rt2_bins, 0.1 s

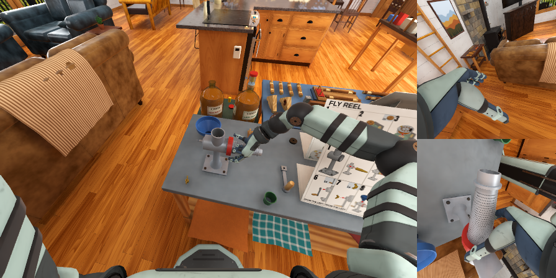R 511 -104 173, 52 69 -51, -80 18 -57, 81, tips 13 -10 103, 20 88 105, 5 88 105, -8 35 50. L 406 443 571, 40 28 -87, 57 -82 0, 81, tips 13 10 103, 18 -89 104, 3 -89 105, -11 -90 102. Base. Head 0 50. Camera 131 -1 678, 64 0 -77, 0 -100 0

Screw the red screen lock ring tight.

0 128 128 128 120 88 129 0 128 128 128 128 128 128 128 128 128 128 128 128 128 128 128 128 128 128 0 128 128 128 128 128 128 128 128 128 128 128 128 128 128 128 128 128
